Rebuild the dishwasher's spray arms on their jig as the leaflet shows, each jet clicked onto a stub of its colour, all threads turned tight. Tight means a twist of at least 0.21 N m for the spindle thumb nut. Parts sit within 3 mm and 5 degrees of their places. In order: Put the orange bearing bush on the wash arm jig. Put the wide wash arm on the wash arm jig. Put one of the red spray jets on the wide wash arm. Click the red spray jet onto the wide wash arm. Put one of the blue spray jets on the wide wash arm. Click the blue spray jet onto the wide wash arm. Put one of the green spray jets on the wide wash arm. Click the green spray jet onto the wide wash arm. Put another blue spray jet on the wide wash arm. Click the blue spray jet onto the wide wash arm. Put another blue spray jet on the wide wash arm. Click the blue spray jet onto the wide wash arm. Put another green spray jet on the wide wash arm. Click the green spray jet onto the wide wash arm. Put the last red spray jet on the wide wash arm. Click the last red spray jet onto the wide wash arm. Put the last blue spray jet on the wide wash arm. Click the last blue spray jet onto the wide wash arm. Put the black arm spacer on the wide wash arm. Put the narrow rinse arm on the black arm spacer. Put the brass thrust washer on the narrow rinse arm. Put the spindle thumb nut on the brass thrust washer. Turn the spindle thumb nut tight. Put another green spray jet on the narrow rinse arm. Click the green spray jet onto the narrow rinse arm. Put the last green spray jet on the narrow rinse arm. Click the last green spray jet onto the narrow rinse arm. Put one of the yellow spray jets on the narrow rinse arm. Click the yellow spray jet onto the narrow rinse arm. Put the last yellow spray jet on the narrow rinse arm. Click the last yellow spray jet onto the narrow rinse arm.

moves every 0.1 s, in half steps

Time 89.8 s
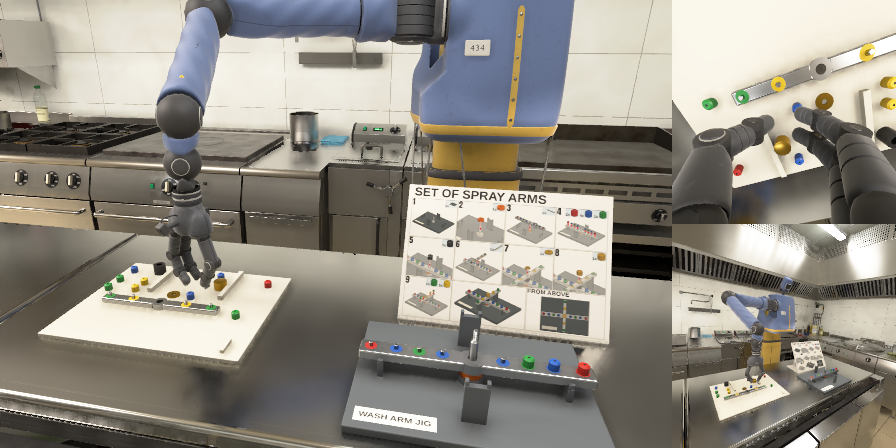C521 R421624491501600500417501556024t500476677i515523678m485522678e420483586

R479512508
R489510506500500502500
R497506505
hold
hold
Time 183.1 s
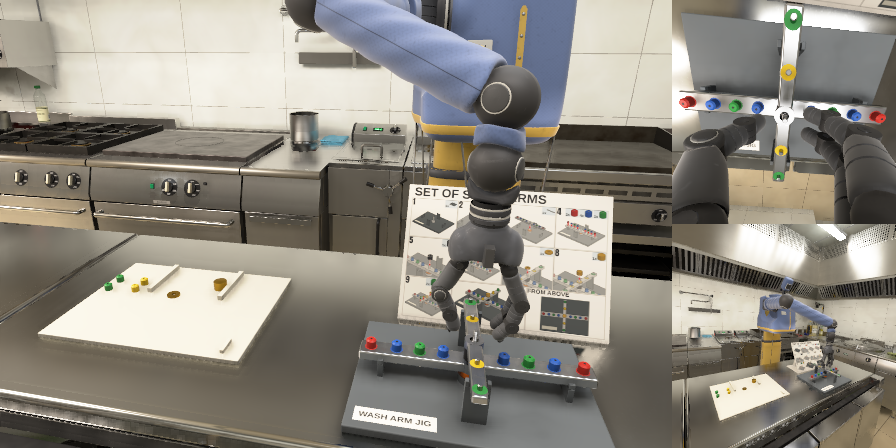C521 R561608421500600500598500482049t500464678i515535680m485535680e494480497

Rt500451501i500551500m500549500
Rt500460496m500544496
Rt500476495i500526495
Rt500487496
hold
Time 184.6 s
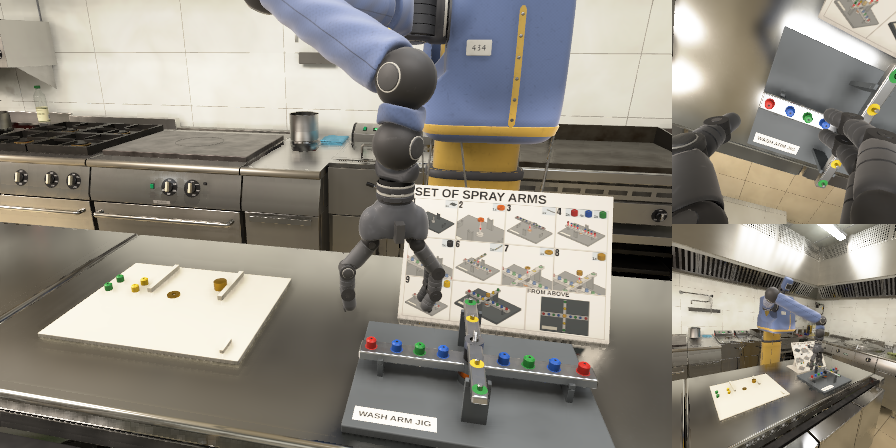C521 R525602430500600499599500510108t500430677i515562678m485560678e469471513

R398504542502470500500t500508500i500488500m500487500e442488551
R397508547500470502500t500509500i500488500m500487496
R399510548500468500500t500509500i500488495m500488491
R401512548500468500500t500510500i500488489m500486483
R401514552500470502500t500510500i500487483m500489487e449500556
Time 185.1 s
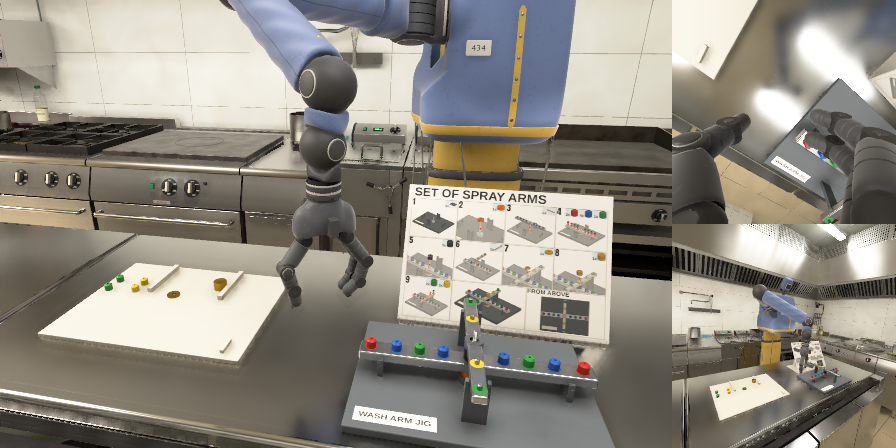C521 R495605443500600500591500541070t500445677i515540670m485536665e453468528

R406516553500470502500t500510498i500489487m500490492e448512560
R406518555500468500500t500512490i500490493m500497498e443532567
R405520557500468500500t500512485i500497498m500495499e449526566
R406520557500468500500t500512485i500495500e453528565
R409522559500468500500t500510491i500497500e453536569
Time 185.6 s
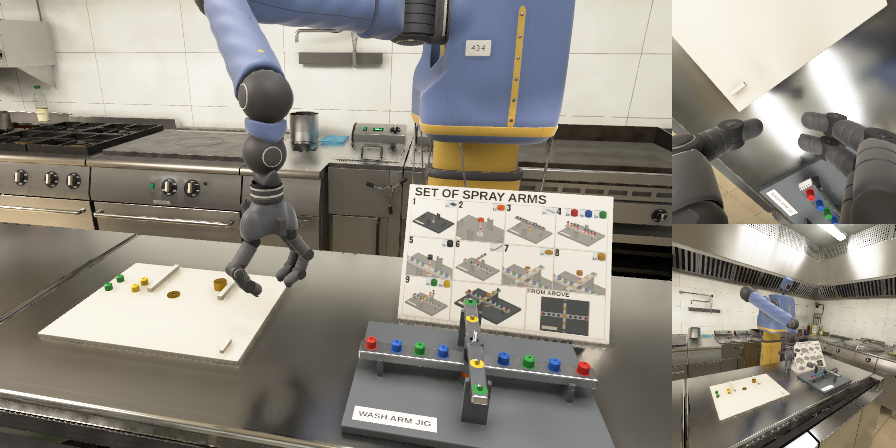C521 R468611458501600500575500566041t500465661i515528660m485528660e438473547

R409522561500470502500t500508496
R409524563500470502500t500503501
R411520558500468500500t500495504i500498499m500497499e463528567
R409522559500468500500t500502500i500499500m500499500e465530567
R407524561500470502500
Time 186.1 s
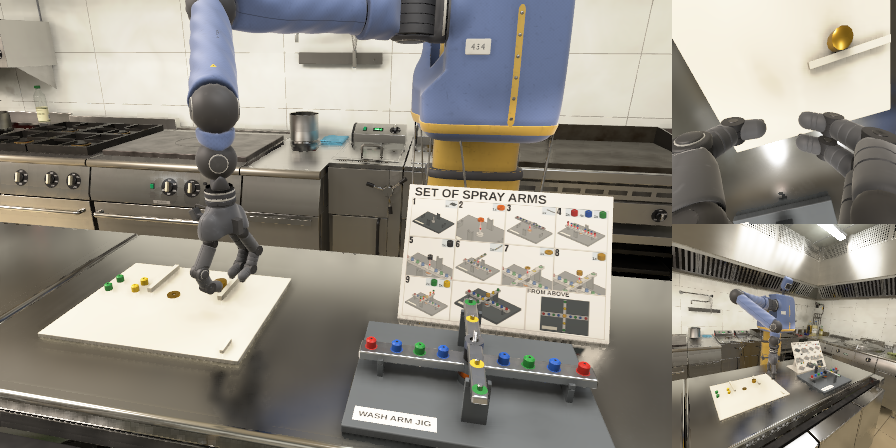C521 R443618473500600500552500585035t500469660i515526660m485526660e427479566

R411524560500468502500i500501500e476526557
R409522561500468500500e476532561
R409522561500468500500
R411522560500470500500
R416522555498476502500
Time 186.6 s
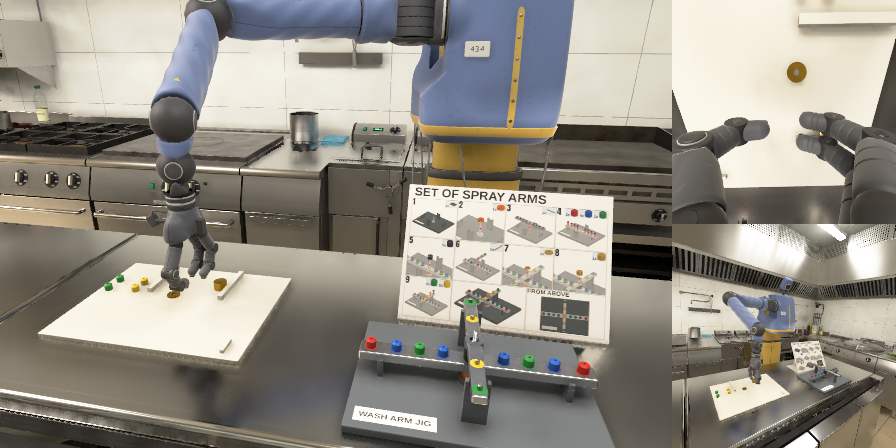C521 R418626489501600500526500597032t500471659i515527660m485526660e421484583

R427524549498482502500
R448520538e494526521
R464516525
R478514516
R489512508
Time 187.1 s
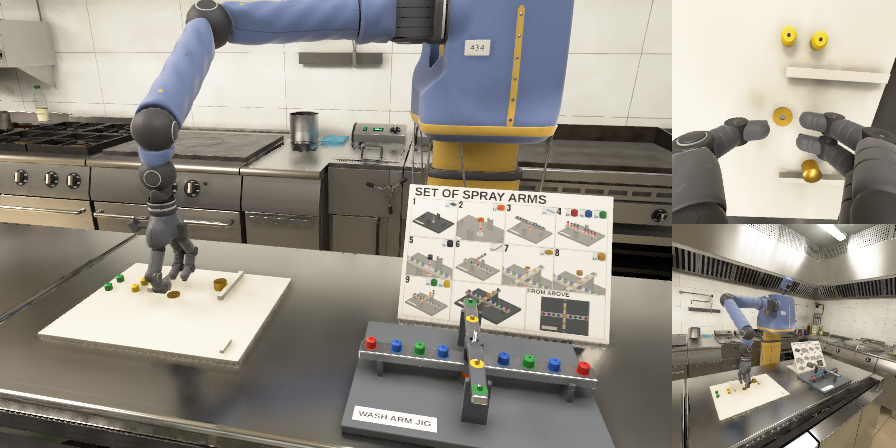C521 R406631496500600500520500598032t500471659i515527660m485526660e419488590

R499504504
hold
R502496502500500500500
hold
hold
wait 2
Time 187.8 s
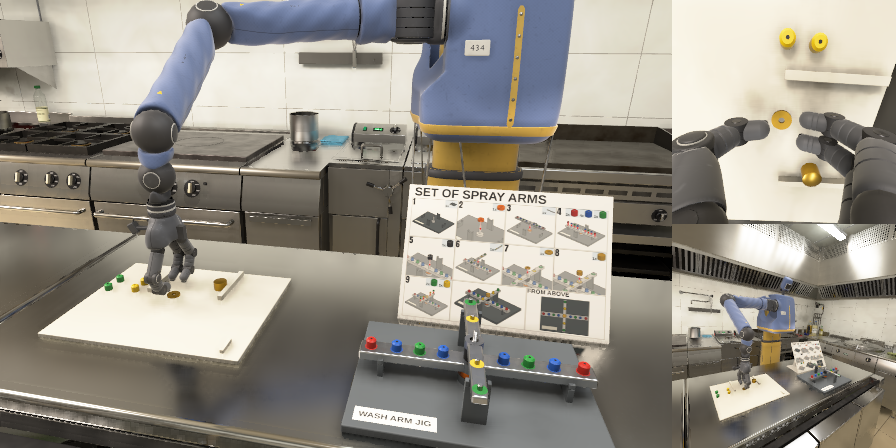C521 R406632496500600500520500598032t500471659i515527660m485526660e419488590

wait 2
R504504499
R504512497
R504518497
R502518500
R502514502
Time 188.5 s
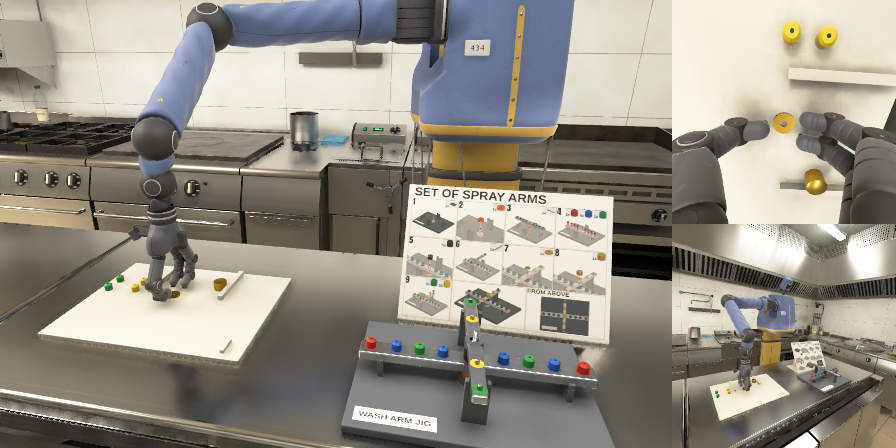C521 R406636496500600500520500598032t500471659i515527660m485526660e420490587

R502508502
R502504502
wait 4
R502498502
R502500502
R502496502
hold
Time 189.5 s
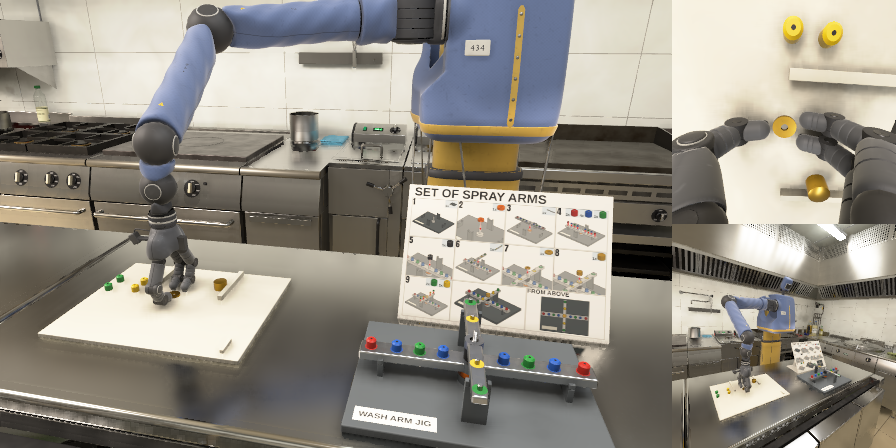C521 R406638495500600500520500598032t500472659i515527660m485526660e420491586

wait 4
Rt500502500i500498500m500498500
R503496504t500504500i500495500m500495500
Rt500504500
Rt500504500i500495500m500495500
Rt500503500i500495500m500495500
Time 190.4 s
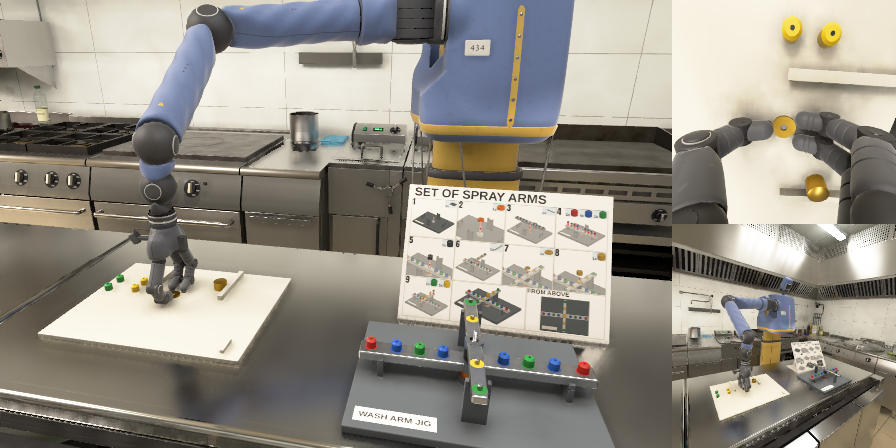C521 R406638496500600500520500598022t500476659i515521660m485521660e420491587

Rt500503500i500495500m500495500
Rt500503500i500495500m500495500
Rt500499500i500501500m500499500
Rt500501499i500499499m500499499
Rt500502498m500498499
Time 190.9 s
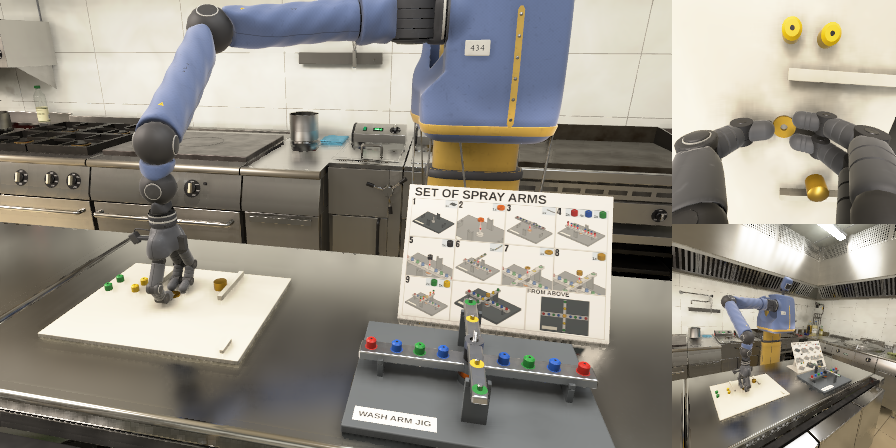C521 R406638496500600500520500598018t500477659i515519660m485518660e420491587

R502498502t500501499m500499499
Rt500502499i500498499m500498499
Rt500503499
R502498502
hold
Rm500497499
Ri500497499
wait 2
R506488501
R512480498
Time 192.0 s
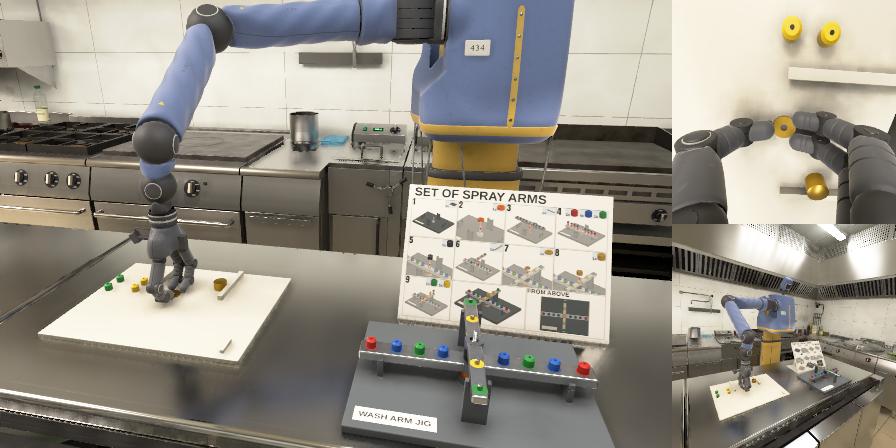C521 R406637496500600500520500598018t500477659i515518660m485518660e420491587

R527472489
R546468482
R566468470
R584470461
R596474455e514496453
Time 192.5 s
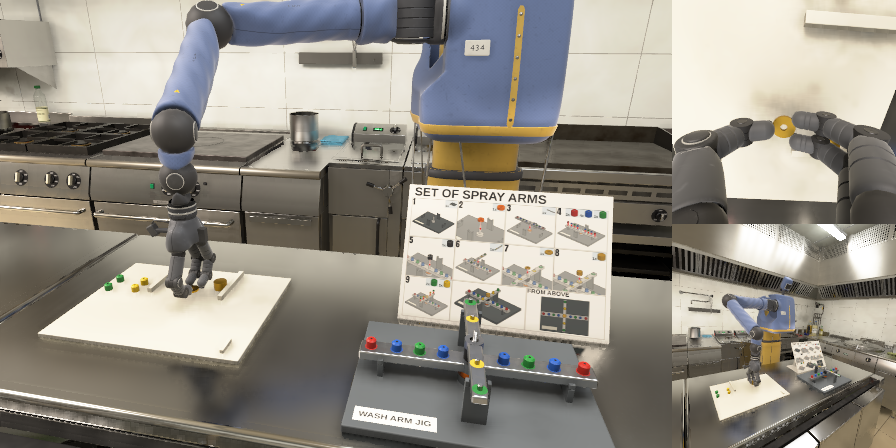C521 R422630488500600500520500598018t500477659i515518660m485517660e421489584

R598478454e517494446
R600478454e519496446
R600478454e521500444
R600478456e522502441
R600478454e525500437
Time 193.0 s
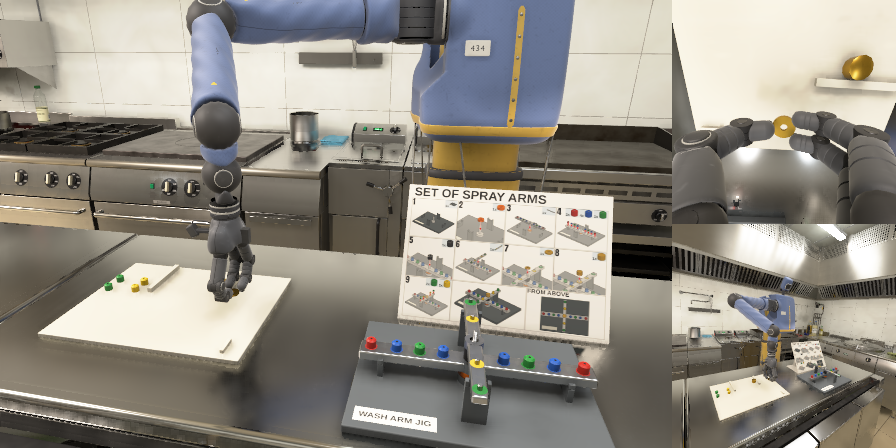C521 R448625475500600500520500598018t500477659i515518660m485517660e425487570

R602478454
R600478454
R600480456
R600478454e537498431
R598480454
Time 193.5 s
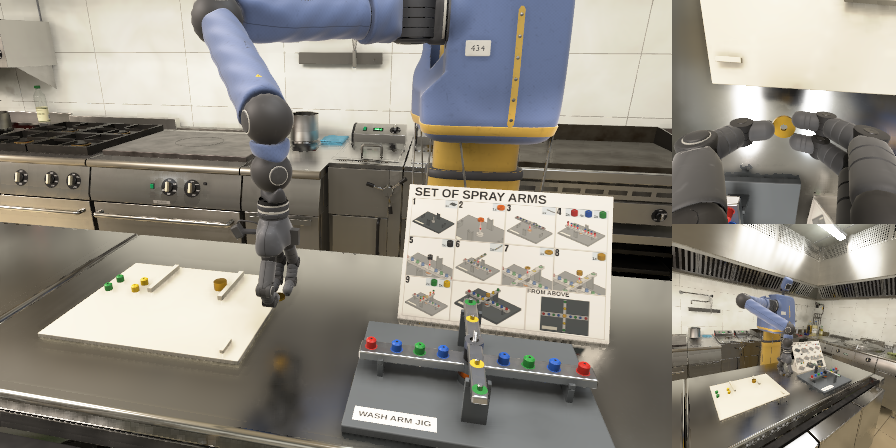C521 R475620462500600500520500598018t500477659i515518660m485517660e434486553

R600478454
R600480456
R600478454
R600480454
R600478454e556496427
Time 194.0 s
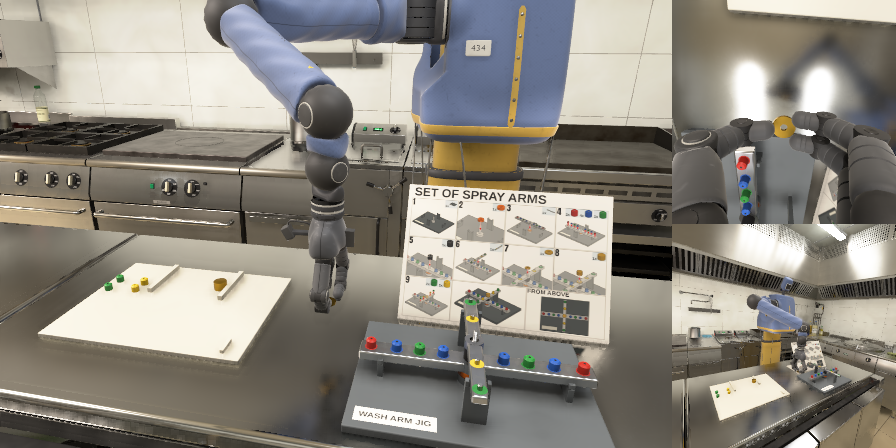C521 R501616450500600500520500598018t500477659i515518660m485517660e446486535

R600478454e560492426
R600478454
R600480456
R600480456
R600478454
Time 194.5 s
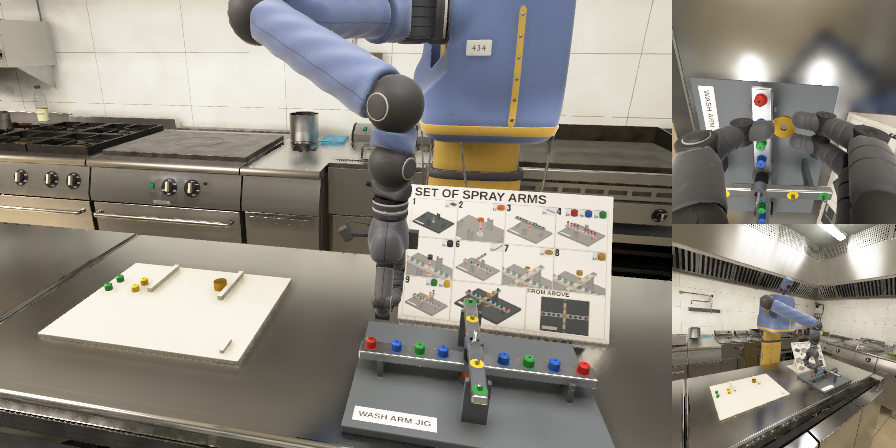C521 R527611437500600500520500598018t500477659i515518660m485517660e462485518

R600478454e574498438
R598480454e578494437
R600480456
R590484460
R577488466
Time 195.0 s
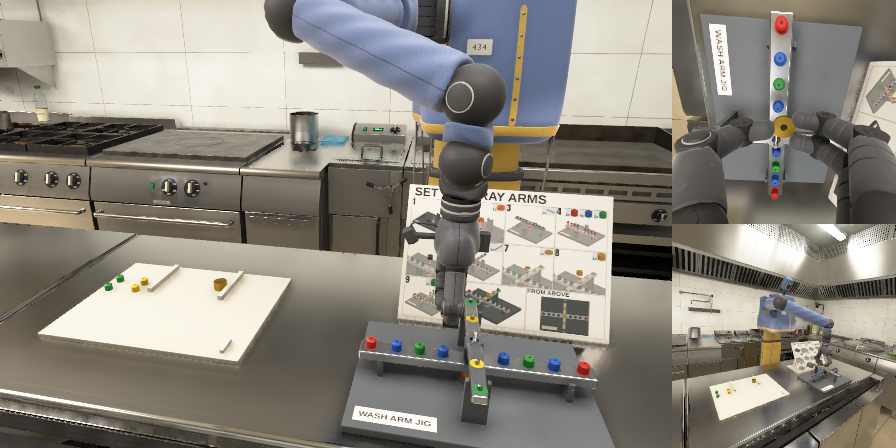C521 R552607425500600500520500598018t500477659i515518660m485517660e483484502

R558492473498500500500
R540498483
R525506492
R516508497
R510506498
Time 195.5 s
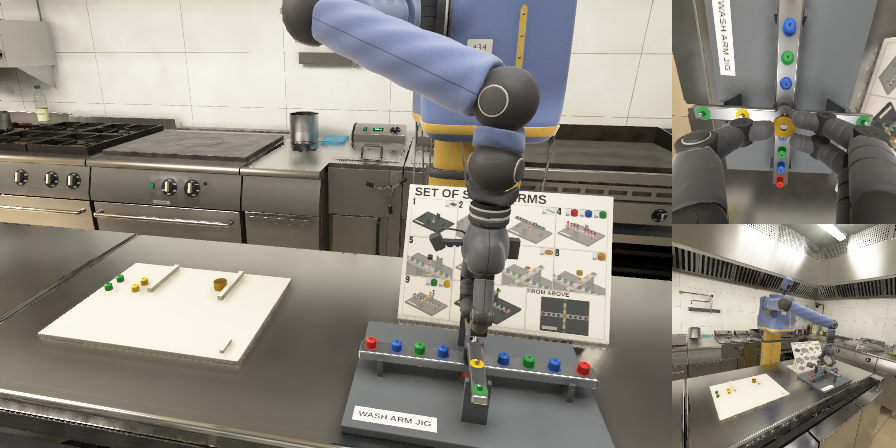C521 R560608421500600500520500598018t500477659i515518660m485517660e492486497

Re517472491
hold
R502492502
hold
hold
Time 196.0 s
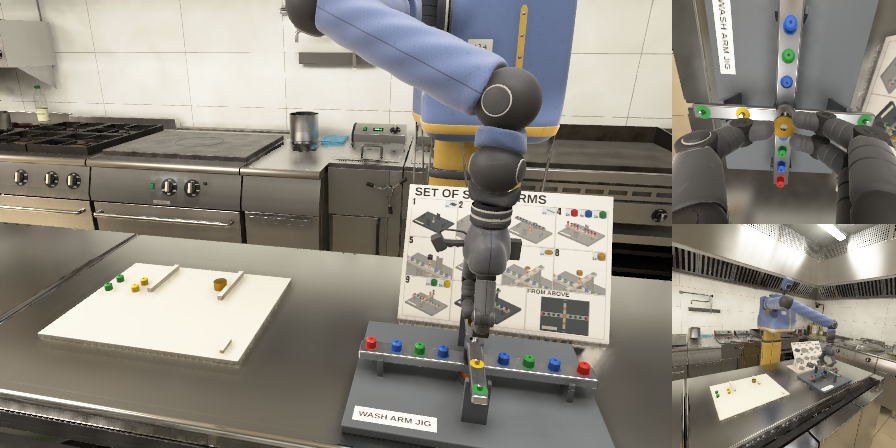C521 R561608421500600500520500598018t500477659i515518660m485517660e493481497

hold
hold
Ri500498500m500497498
hold
hold
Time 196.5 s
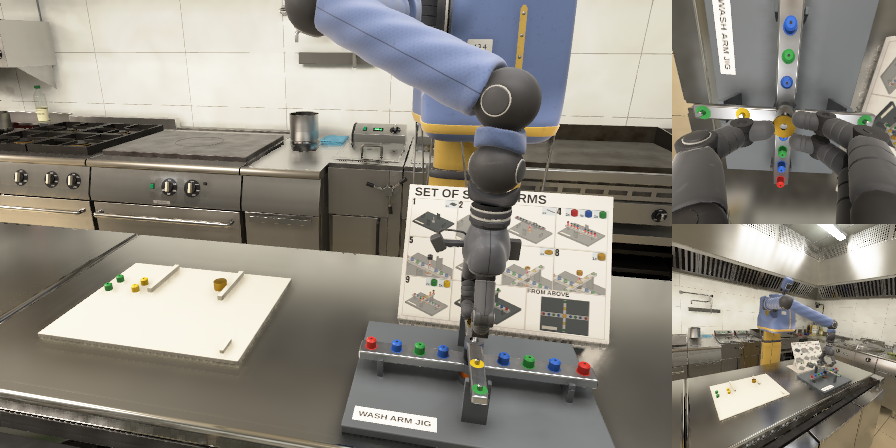C521 R561608421500600500520500598017t500478659i515518660m485517659e493481497

R503504504
R505512505
R505518505
R503518504
R502518502
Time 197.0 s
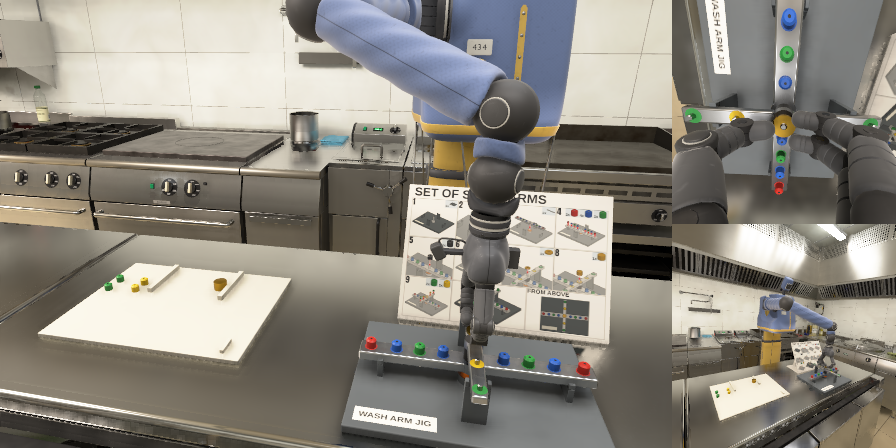C521 R561612422500600500520500598017t500478659i515518660m485517659e494484496

R502516502
R502514502
R502510502
hold
hold
